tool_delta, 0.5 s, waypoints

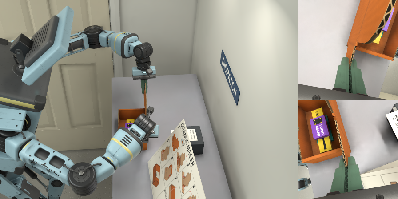R -10 1199 1140, 2 84 54, 100 0 -4, 2. L -19 1181 1429, 3 97 -25, -99 0 -12, 2. Base. Camera 2200, 0 65 76, 100 0 0

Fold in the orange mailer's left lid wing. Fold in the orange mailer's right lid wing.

R510465507456503558498 L507526503524502432498 B500500500
